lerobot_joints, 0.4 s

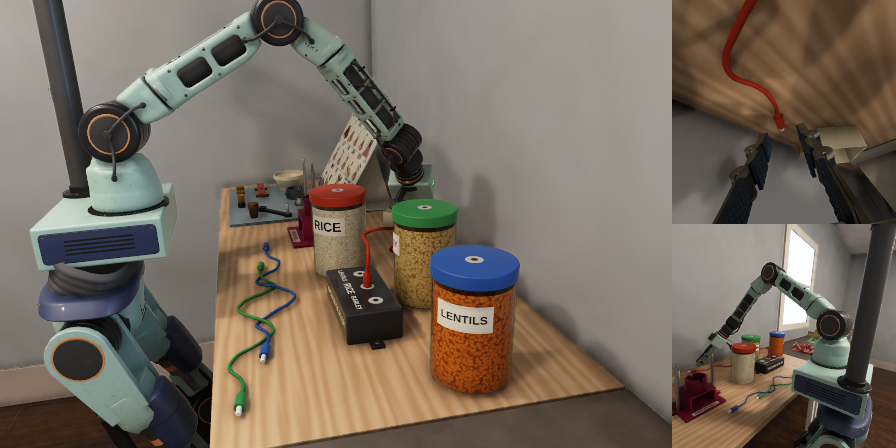R joints 4 54 6 88 61 30 67, 685 140 66, 36 50 -79, -85 53 -5, 38. Torso joints 382. Base. Camera 234 -1060 487, 18 93 -32, 98 -20 -4
{"j1.pos": 4.4, "j2.pos": 54.2, "j3.pos": 6.2, "j4.pos": 87.7, "j5.pos": 61.4, "j6.pos": 29.6, "j7.pos": 66.5, "grip.pos": 27, "t1.pos": 381.8, "forward.pos": 0.0, "left.pos": 0.0, "turn_left.pos": 0.0}

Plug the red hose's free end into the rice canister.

{"j1.pos": 2.6, "j2.pos": 56.2, "j3.pos": 4.7, "j4.pos": 85.3, "j5.pos": 61.6, "j6.pos": 30.2, "j7.pos": 72.5, "grip.pos": 27, "t1.pos": 381.8, "forward.pos": -0.1, "left.pos": 0.0, "turn_left.pos": 0.0}
